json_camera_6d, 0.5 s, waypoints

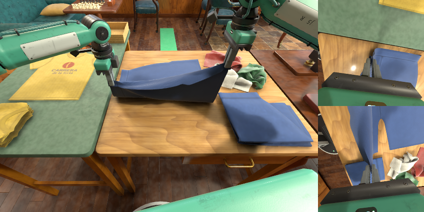R 245 -154 522, 0 67 74, 1 -74 67, 6. L -199 -102 615, -1 66 75, 0 -75 66, 6. Base. Head -12 48. Camera 1298, 0 -67 -75
{"right": {"position": [0.245, -0.154, 0.522], "rotation": [-1.000, -0.004, 0.010, 0.010, -0.742, 0.671], "gripper": 0.006}, "left": {"position": [-0.199, -0.102, 0.615], "rotation": [-1.000, -0.003, -0.005, -0.001, -0.748, 0.664], "gripper": 0.006}, "base": [0.000, 0.000, 0.000], "head": [-0.211, 0.839]}

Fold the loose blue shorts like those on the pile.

{"right": {"position": [0.246, -0.154, 0.522], "rotation": [-1.000, -0.002, 0.004, 0.004, -0.740, 0.673], "gripper": 0.008}, "left": {"position": [-0.199, -0.102, 0.615], "rotation": [-1.000, -0.003, -0.005, -0.001, -0.748, 0.664], "gripper": 0.007}, "base": [0.036, -0.008, 0.000], "head": [-0.199, 0.839]}
